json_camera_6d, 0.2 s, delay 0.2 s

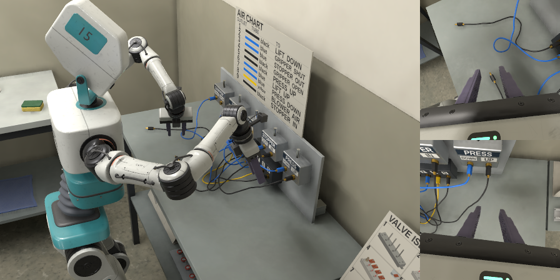R 160 116 1588, 34 74 58, 30 50 -81, 46. L -141 -33 1992, -5 45 89, 100 -4 8, 46. Base. Camera 2010, 1 -85 -52
{"right": {"position": [0.160, 0.116, 1.588], "rotation": [0.893, -0.447, 0.053, 0.299, 0.503, -0.811], "gripper": 0.046}, "left": {"position": [-0.141, -0.033, 1.992], "rotation": [-0.071, -0.891, 0.449, 0.996, -0.040, 0.078], "gripper": 0.046}, "base": [0.000, 0.000, 0.000]}

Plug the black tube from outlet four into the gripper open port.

{"right": {"position": [0.113, 0.129, 1.568], "rotation": [0.928, -0.366, 0.071, 0.264, 0.510, -0.818], "gripper": 0.046}, "left": {"position": [-0.140, 0.026, 2.029], "rotation": [-0.346, -0.845, 0.407, 0.916, -0.209, 0.343], "gripper": 0.046}, "base": [0.000, 0.000, 0.000]}
